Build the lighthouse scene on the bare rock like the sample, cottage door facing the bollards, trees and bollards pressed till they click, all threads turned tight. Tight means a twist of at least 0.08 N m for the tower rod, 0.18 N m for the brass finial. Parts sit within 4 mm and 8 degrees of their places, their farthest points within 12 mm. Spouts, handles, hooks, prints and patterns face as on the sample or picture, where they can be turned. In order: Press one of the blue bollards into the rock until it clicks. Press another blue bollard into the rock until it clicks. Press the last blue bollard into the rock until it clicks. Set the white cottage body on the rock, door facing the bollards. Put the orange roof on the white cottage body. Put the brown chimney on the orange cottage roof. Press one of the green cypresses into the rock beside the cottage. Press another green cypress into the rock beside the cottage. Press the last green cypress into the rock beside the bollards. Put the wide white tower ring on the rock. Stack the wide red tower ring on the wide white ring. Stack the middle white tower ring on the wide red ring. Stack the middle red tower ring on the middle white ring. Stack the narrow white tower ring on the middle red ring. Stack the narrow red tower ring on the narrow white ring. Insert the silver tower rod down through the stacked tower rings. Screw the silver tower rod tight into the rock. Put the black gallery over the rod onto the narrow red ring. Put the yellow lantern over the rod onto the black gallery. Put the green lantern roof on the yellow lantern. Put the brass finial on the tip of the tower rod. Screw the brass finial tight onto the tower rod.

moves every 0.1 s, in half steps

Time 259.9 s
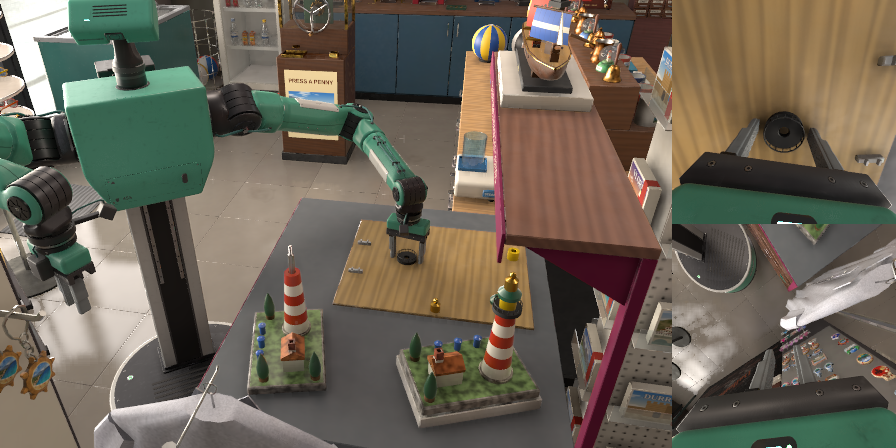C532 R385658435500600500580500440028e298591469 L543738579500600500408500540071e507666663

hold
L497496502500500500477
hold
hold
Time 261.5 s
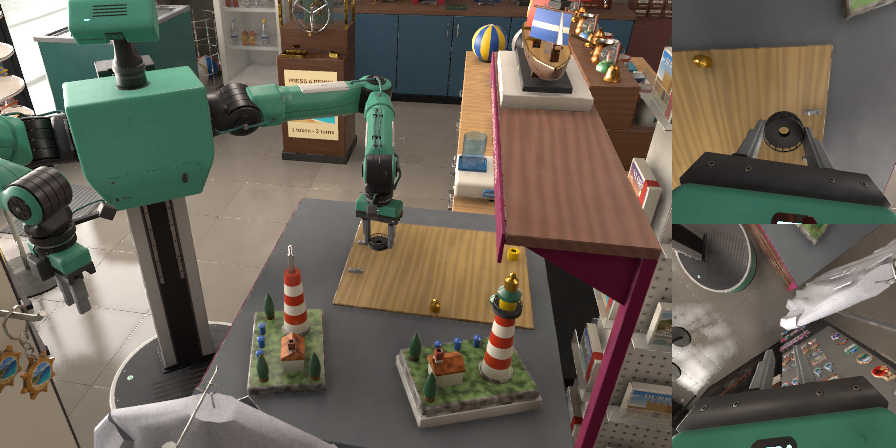C532 R385658435500600500580500440028e298591469 L521708555501600500408501540054e521640648

L440448447e523344415
L432446438
L432440433
L429440433
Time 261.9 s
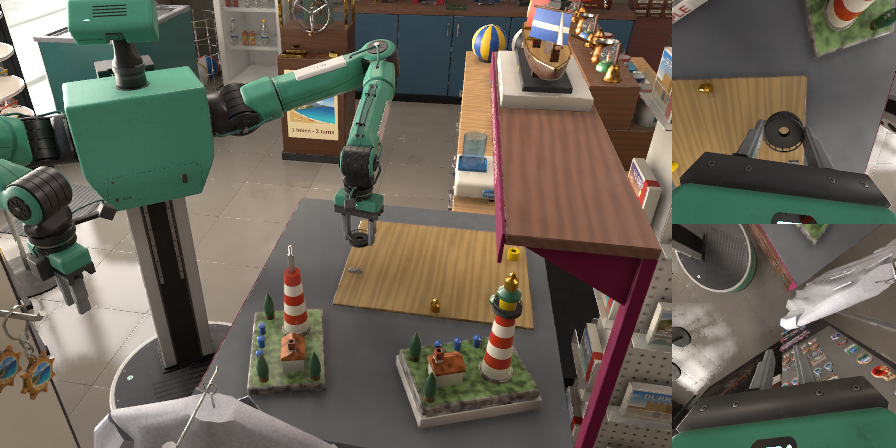C532 R384658435500600500580500440028e298591469 L508697542500600500408500539054e524610630

L429440433
L429440433
L431440432
L431440432
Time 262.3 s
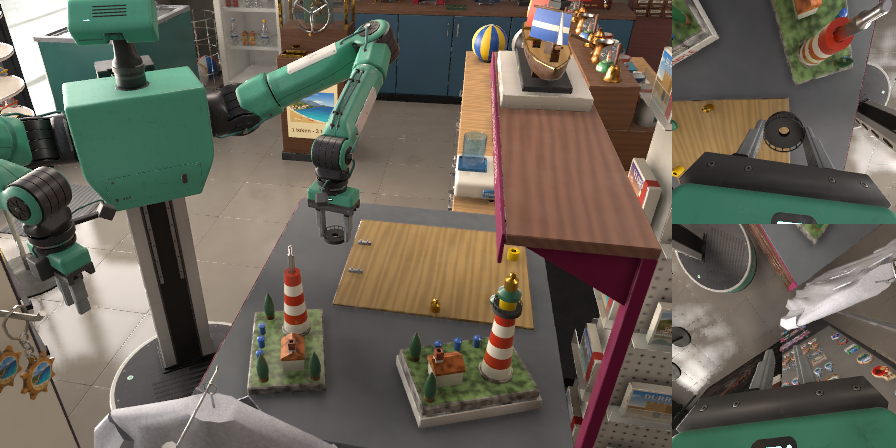C532 R384658435500600500580500440028e298591469 L493684527500600500408500539054e520593611

L431440432
L432440433
L433440435
L433442435e467468427
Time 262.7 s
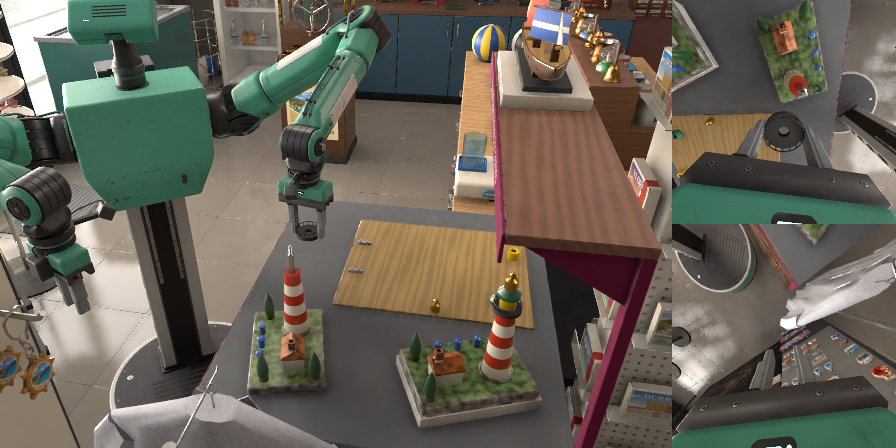C532 R384658435500600500580500440028e298591469 L479672512500600500408500540054e513582594

L439452443e481494435
L453470455e488506447
L471494473
L486518487
